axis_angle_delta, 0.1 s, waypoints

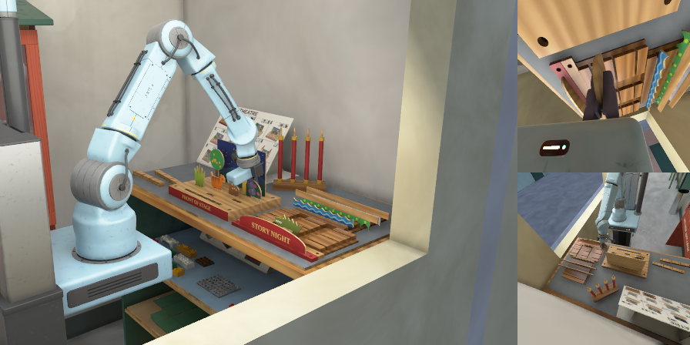R 542 -8 102, 25 -1 -97, 97 -2 25, 3. Camera -467 -1150 603, 64 71 -28, 75 -67 1

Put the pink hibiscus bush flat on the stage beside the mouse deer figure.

position: -1.7 8.2 -0.3; rotation: 0.06 -1.00 -0.01 7.0; gripper: 0.0
